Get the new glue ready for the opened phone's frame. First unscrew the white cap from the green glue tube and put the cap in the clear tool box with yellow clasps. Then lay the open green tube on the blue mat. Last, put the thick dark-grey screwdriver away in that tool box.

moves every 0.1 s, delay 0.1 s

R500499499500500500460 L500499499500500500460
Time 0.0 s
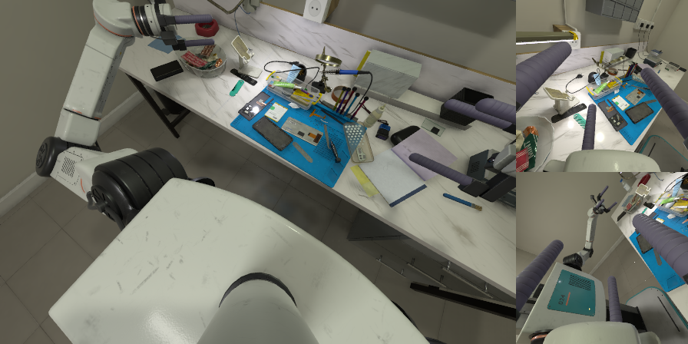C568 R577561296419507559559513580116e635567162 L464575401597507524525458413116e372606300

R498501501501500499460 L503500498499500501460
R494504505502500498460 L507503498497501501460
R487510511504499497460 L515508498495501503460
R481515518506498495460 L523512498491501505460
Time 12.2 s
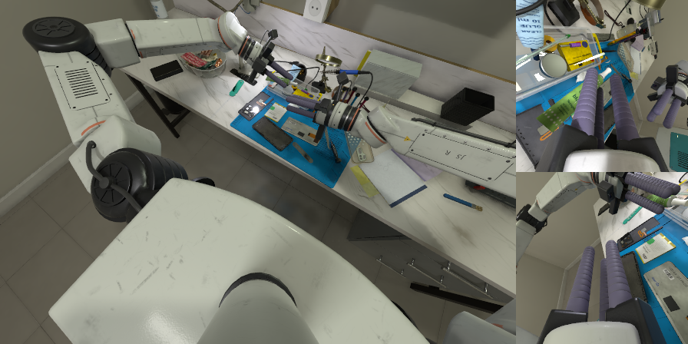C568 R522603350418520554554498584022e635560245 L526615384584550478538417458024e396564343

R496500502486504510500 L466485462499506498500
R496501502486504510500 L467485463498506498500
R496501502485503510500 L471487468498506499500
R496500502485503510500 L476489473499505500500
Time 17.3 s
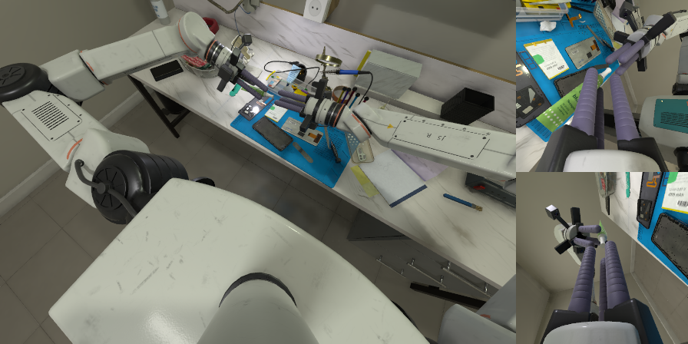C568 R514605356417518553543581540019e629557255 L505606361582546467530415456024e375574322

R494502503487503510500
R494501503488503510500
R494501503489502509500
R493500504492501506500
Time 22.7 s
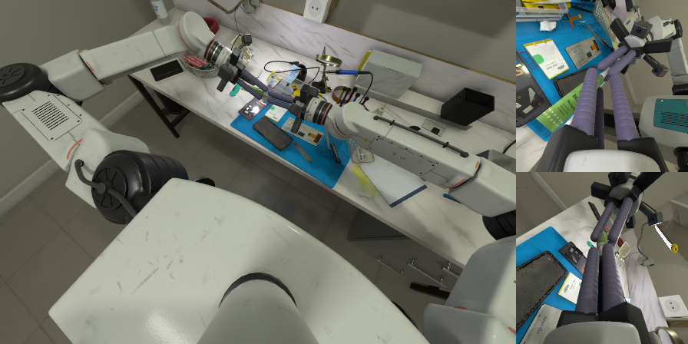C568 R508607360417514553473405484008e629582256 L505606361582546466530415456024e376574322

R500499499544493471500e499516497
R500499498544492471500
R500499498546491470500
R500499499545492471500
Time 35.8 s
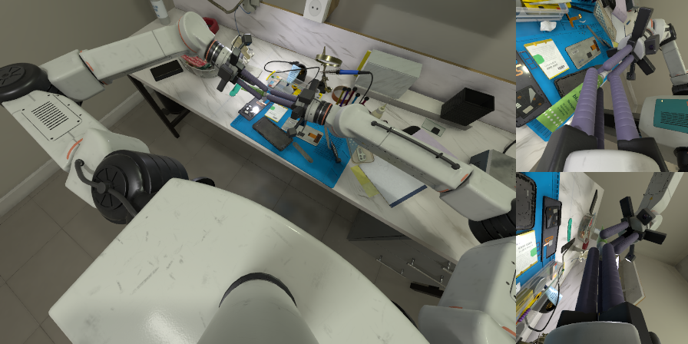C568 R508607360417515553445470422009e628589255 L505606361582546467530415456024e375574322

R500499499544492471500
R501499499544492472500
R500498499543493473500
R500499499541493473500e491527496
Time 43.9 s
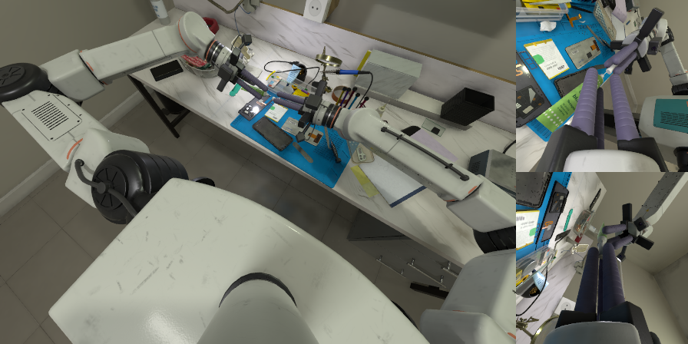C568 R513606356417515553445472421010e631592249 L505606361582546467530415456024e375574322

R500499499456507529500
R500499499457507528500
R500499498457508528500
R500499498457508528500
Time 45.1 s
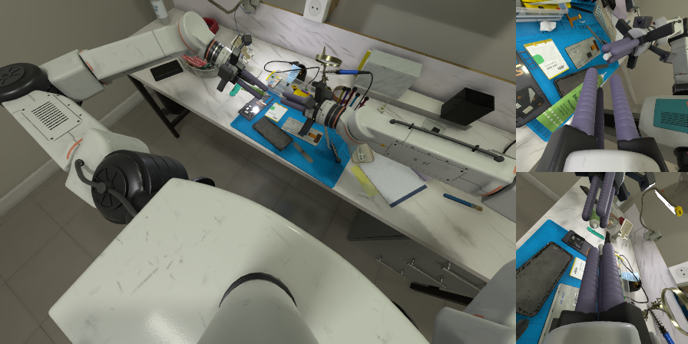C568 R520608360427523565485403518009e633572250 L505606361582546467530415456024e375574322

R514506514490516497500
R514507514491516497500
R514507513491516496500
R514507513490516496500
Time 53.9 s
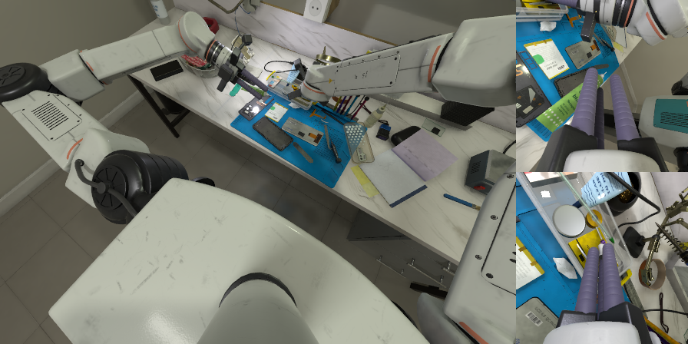C568 R546634393507573568516432572016e579527281 L505606361582546467530415456024e376574322

hold
hold
R500496498
R499494496
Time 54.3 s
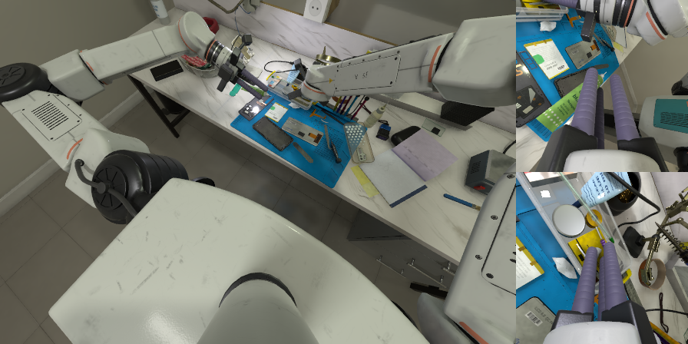C568 R546634393507573568516432572014e580527281 L505606361582546467530415456024e376574322

R499489492
R499484488
R501481482
R502481476500499500520
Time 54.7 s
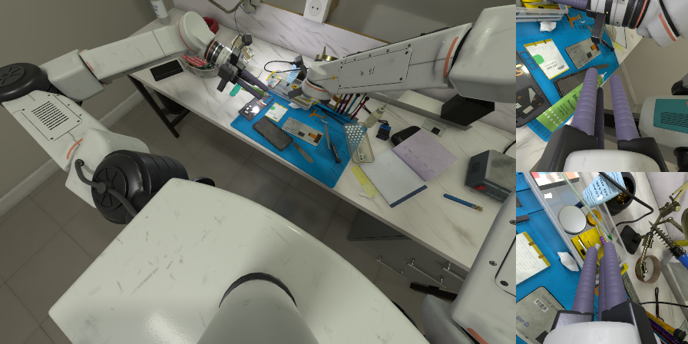C568 R546629390507573568516432572014e580523279 L505606361582546466530415456024e376574321

R505483470500497500500
R509488463500496500500 L501499498
R512493458500495499500 L506501499
R513496454499494499500 L512504499500500501500
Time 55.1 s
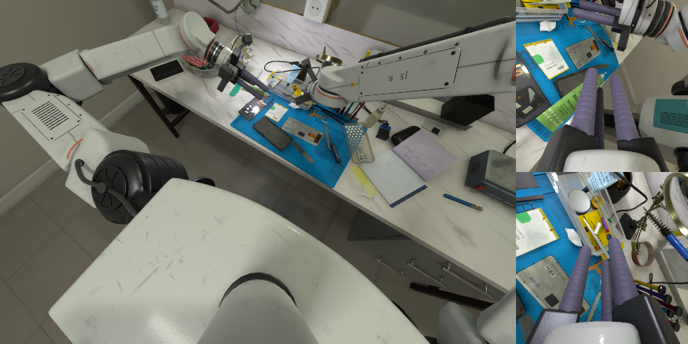C568 R549622375504573568513432572034e587514269 L506606361582546467530415456024e376574322

R515499451499494499500 L521509499499501502500
R515499451499494499500 L530513499499501503500
R515499451499494499500 L537517499499500504500
R515499451499494498500 L541520499498500504500
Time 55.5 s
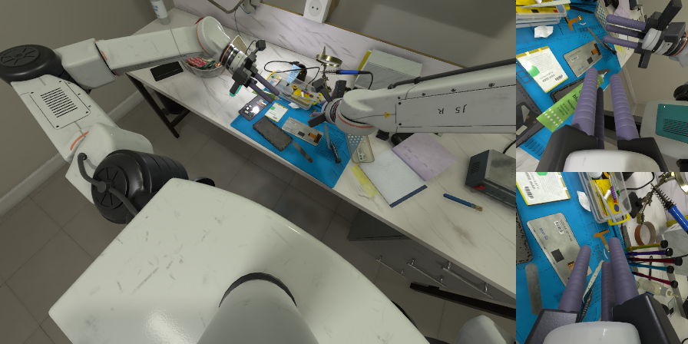C568 R555621355499573568505432573034e599509256 L516611362580549464532416457024e382570330

R515499451499494498500 L544520500498500504500
R515499452499493499500 L545520500499500504500
R513499456499494499500 L543521499499499504500
R511499461500495499500 L540521499499499504500
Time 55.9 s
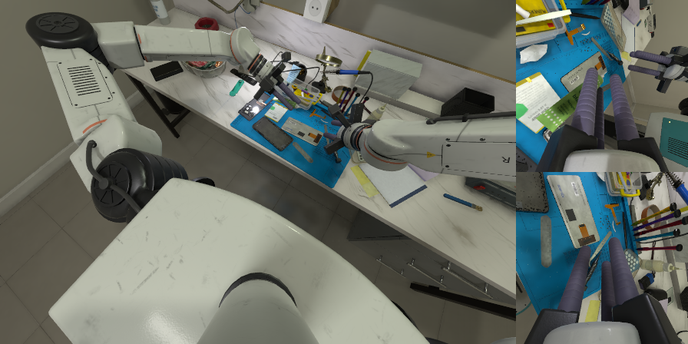C568 R561621336495574567497432574034e610506238 L533620362576552462537416459024e398563345

R508500471500496499500 L533521500499500503500
R506500482 L526521500
R503500491 L518520500500499500500
L511518499
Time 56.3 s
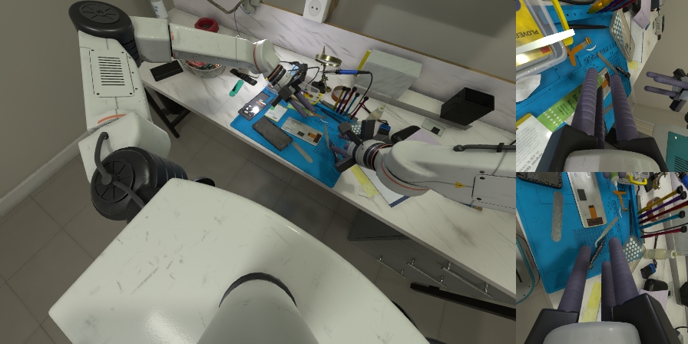C568 R564621323492574567492432573034e616506226 L549631362574555460541417461024e414563354

R500499498 L506514500
L503510499
R500499499 L501506499
L500503499
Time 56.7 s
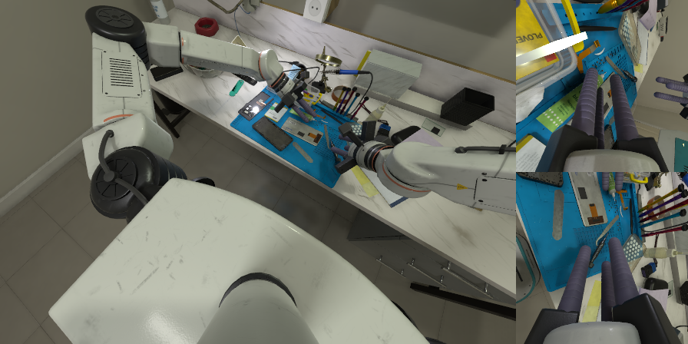C568 R565621323492574567492433573034e616506225 L552637362574555461541417461024e419566356

hold
hold
L500499499
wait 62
R502503500500499500493 L500499499500500500515
R503508502 L500498499500500500507
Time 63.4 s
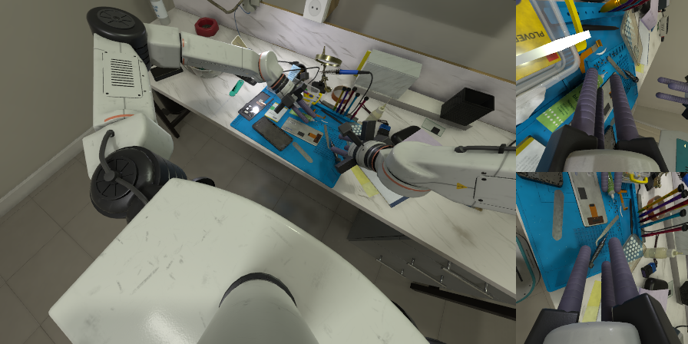C568 R565621323492574567492433573034e616506226 L552638362574555461541417461024e419566356

R506515504500499500500
R508521506 L500498499
R509524507500499499500 L500498499
R508524507500499499500 L500497499
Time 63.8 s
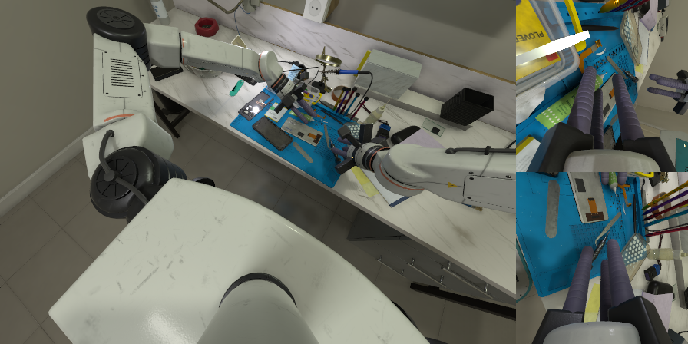C568 R567628325491574566491433574027e620512230 L552638362574555461541417461031e419566356

R505521505500499500500 L499494499
R504516504 L497491500
R502511503 L492485502501500501500
R500507502 L487480505501499501539
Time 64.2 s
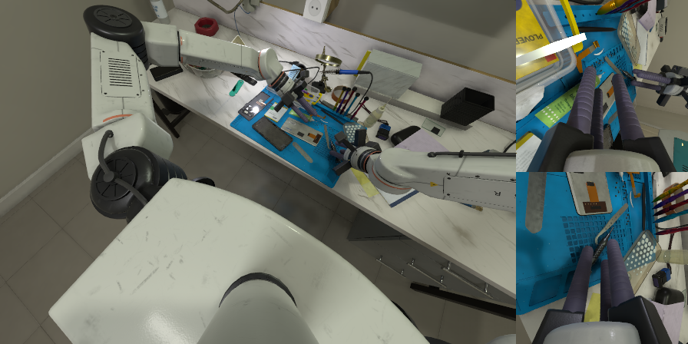C568 R569637328491575566489433574027e624520236 L552636362574555461541417462031e418565356

R499504500 L481476510502497502500
R499502500500500500481 L474476517504496503500
L468478522505494503500
R500501500 L464481527505493504500
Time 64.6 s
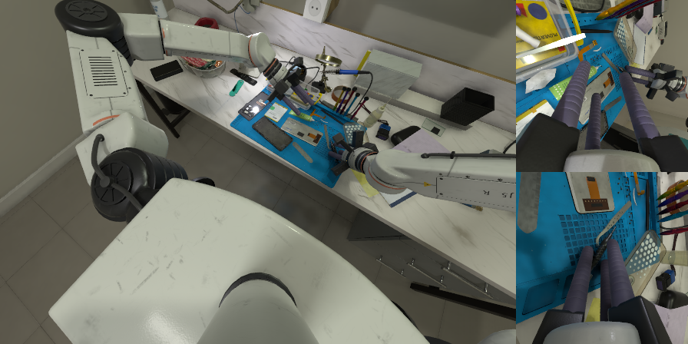C568 R570640329491574566489433574026e625523238 L543626368574558466545420460067e409560351

L461483529506493505500
L461483530507492505500
L461483530506492505500
L462483529506492506500
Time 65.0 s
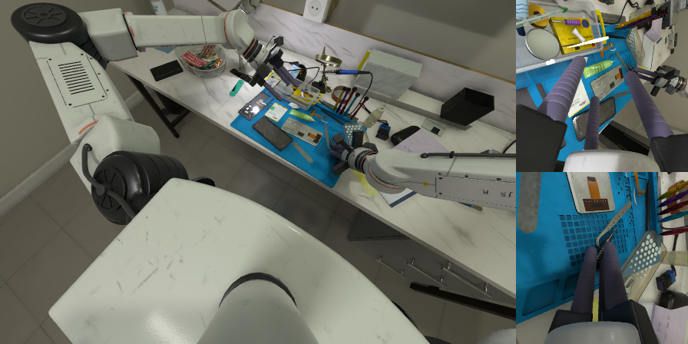C568 R570640329491575566489433574015e625523238 L526618380574565481554426459070e396559343

L466484526506493505500
L471487522505494504500
L480491515503496503500
L488494509502498502500
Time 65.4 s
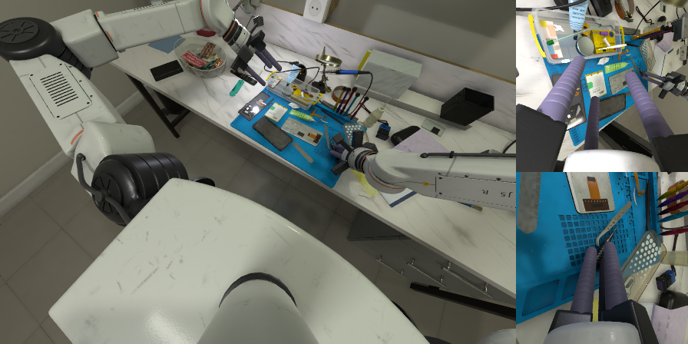C568 R570640329491575566489433574015e625523238 L511612392571570494563433460070e388562336

L495497504
hold
hold
hold
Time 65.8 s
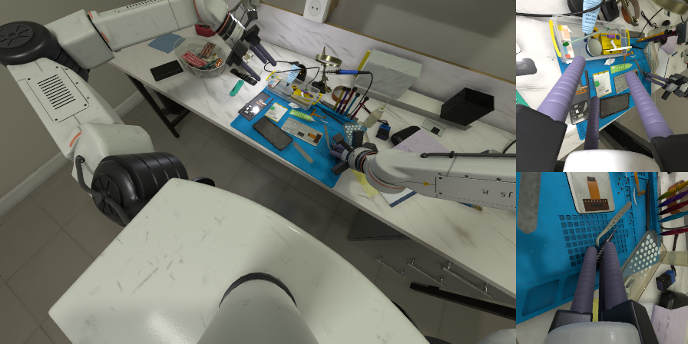C568 R570640329491575566489433574015e625523238 L507610395570572497565435460070e386562335

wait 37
R500496498
R500492499
R498485502500499499500
R495480505501498499500
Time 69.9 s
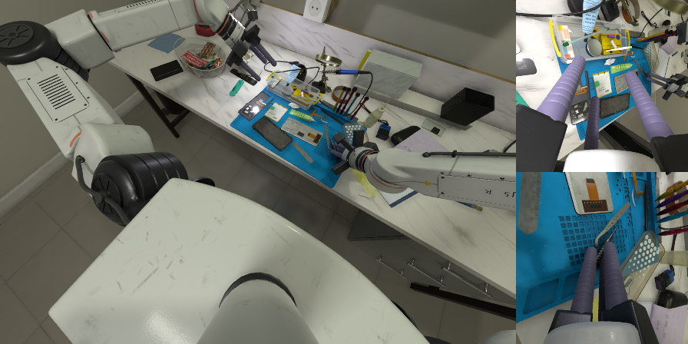C568 R570638329491575566489433574015e624522237 L507610395570572497565435460070e386562335

R489480513501496498500
R484482521502493496500
R478486530503490495500
R473491536503489494500
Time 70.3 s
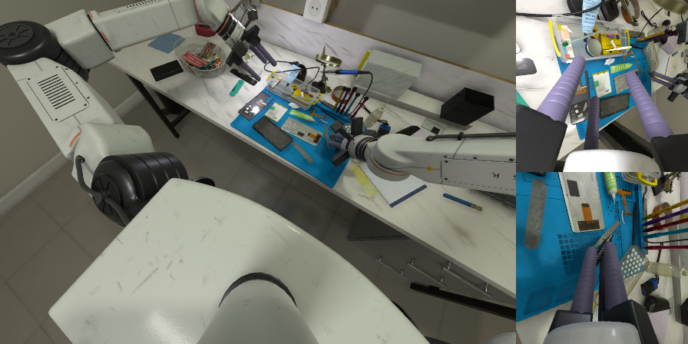C568 R565630336489574567482433572015e617514240 L507610395570572497565435460070e386562335

R471493539503488494500
R469493539504488494500
R469493539504488494500
R470493539504488493500
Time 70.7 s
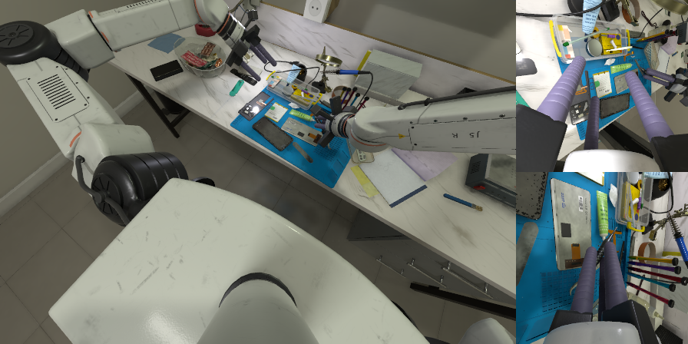C568 R552627353484572567463432564015e603511254 L507611395570572497565435460070e387562334

R470493539504487493500
R470493540504487494500
R472494539504488494500
R476495538503489494500
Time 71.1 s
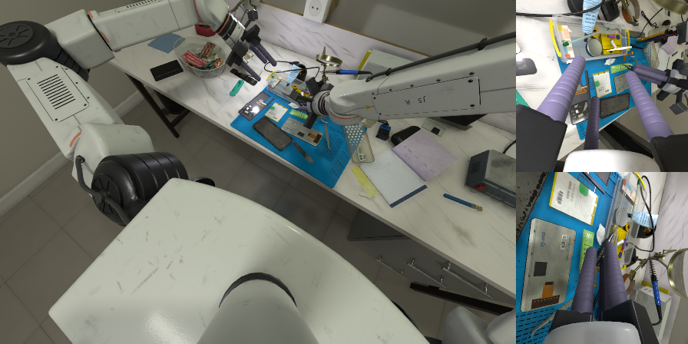C568 R538625371478571567445434552015e586511266 L507610395570572497565435460070e387562334

R483497536503489496500
R490499533503490497500
R499503530502491498500
R504505527501492500500
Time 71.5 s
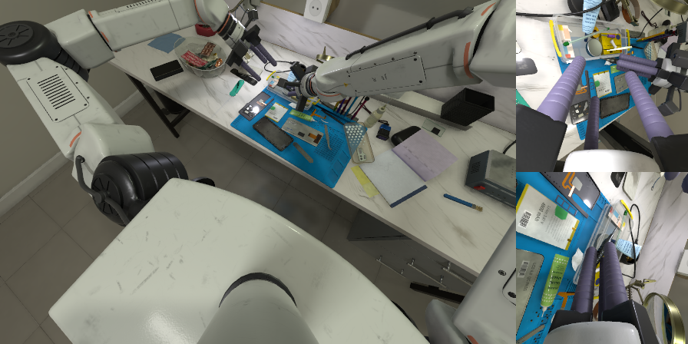C568 R530624385473570566434437540015e574515275 L508610395570572497565435460070e387562334

R505508522500491500500
R505509517501490500500
R502510512501491500500
R501510507501492500500
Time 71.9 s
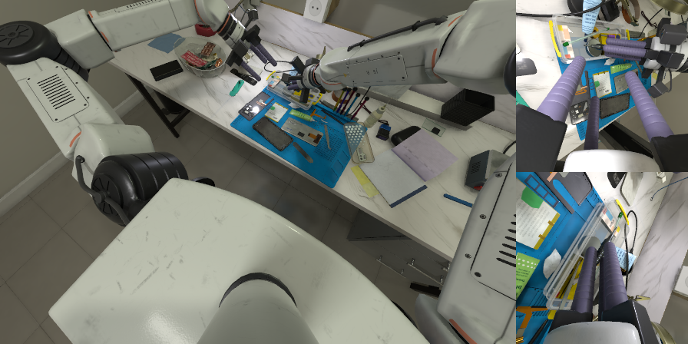C568 R531628398463570561427437528015e575526281 L508610394570572497565435460070e387562334

R499509504500494500500
R499507502500496500500
R500504501500497500500
R500501500
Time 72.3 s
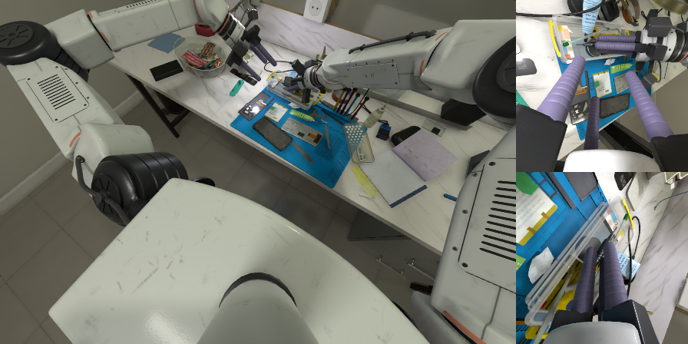C568 R530632401458570558425437522015e577533284 L507610394570572497565435460070e386562334

R501500499
hold
hold
hold
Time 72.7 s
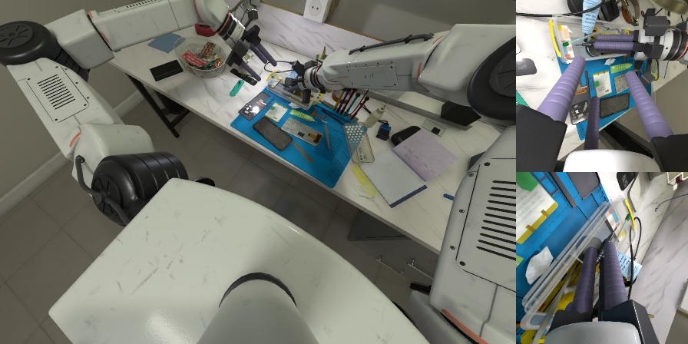C568 R530634401457570557425437520015e578534285 L507610394570572497565435460070e387562334

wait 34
R500498499501500500515
R500497499501500500506
hold
R500498498
hold
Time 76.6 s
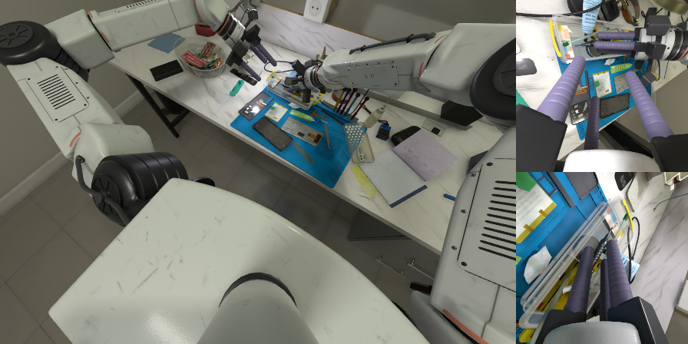C568 R530633401457570557425437520021e578534285 L507610394570572497565435460070e387562334

hold
R501496498500501500500
R501494497
R501492496500503500500
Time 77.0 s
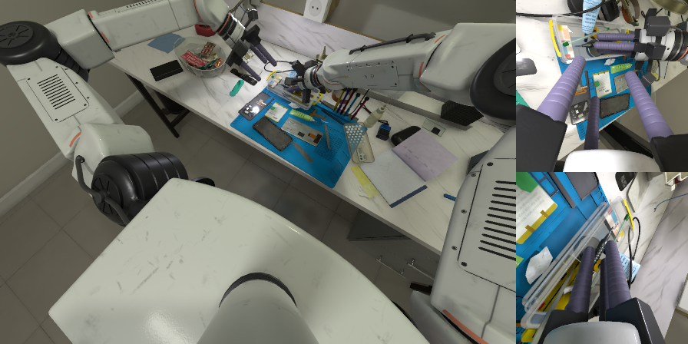C568 R530633401457570557425437520021e578533284 L507610394570572497565435460070e387562334

R501489494500506500500
R500487490500509500500
R500486485500510501500
R498486479500510500500
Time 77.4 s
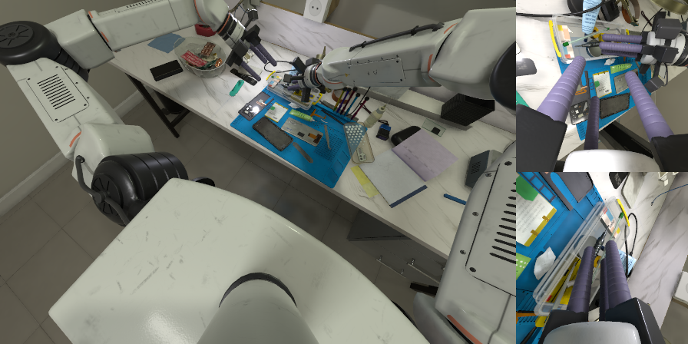C568 R531629399462570561427437527021e576527282 L507610394570572497565435460070e387562334

R497487474500510500540
R496487467500509500540
R498486463500506500540
R502483460500504500535
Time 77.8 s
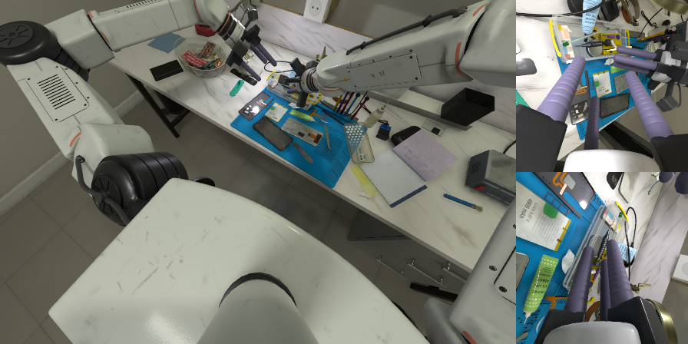C568 R530623388472569566432437537035e575515275 L508610394570572497565435460070e387562334

R507480458
R510478456
R511477457
R510479462
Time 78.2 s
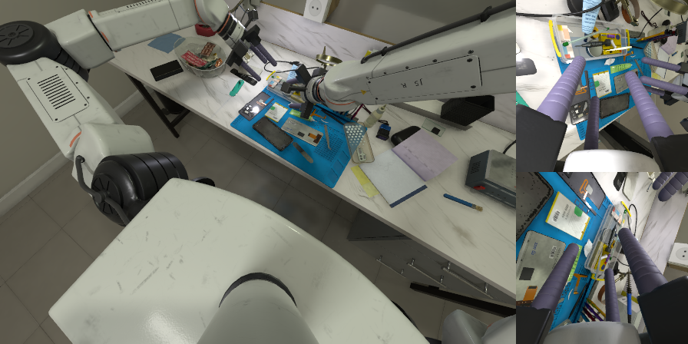C568 R532615369474569567434437540070e581504261 L508610394570572497565435460070e387562334

R508483468
R506488477
R504492486
R502496493
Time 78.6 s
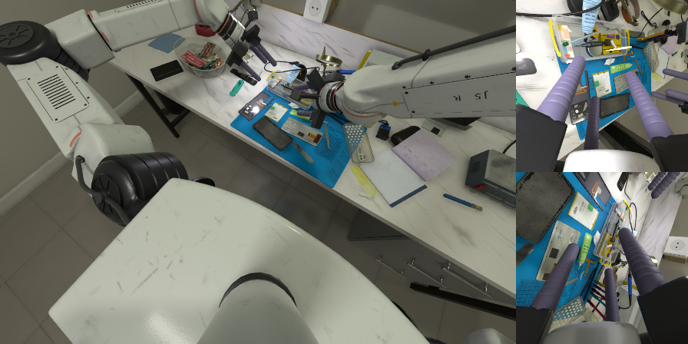C568 R536607356474569567434437540070e585496249 L507610395570572497565435460070e387562335

hold
hold
hold
hold
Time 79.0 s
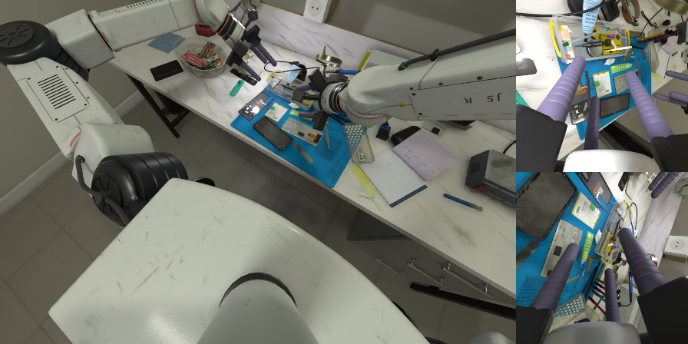C568 R536606354474570567434437540070e585495247 L507610395570572497565435460070e387562335

hold
hold
R500499499
hold
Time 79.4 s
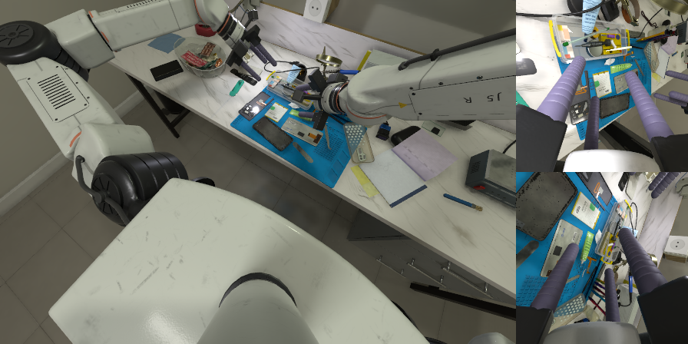C568 R536606354474570567434437540070e585495247 L507610395570572497565435460070e387562335

hold
hold
hold
hold
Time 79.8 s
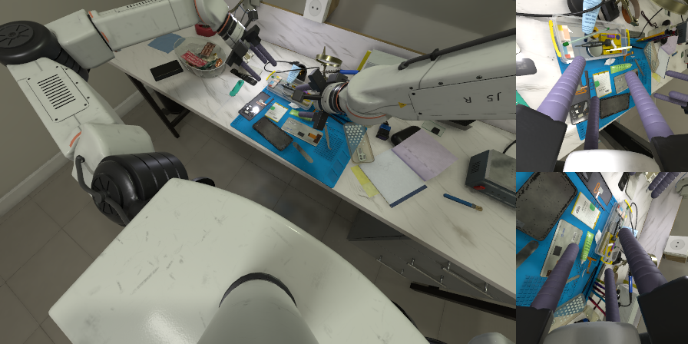C568 R536606354474570567434437540070e585495247 L507610395570572497565435460070e387562335

done
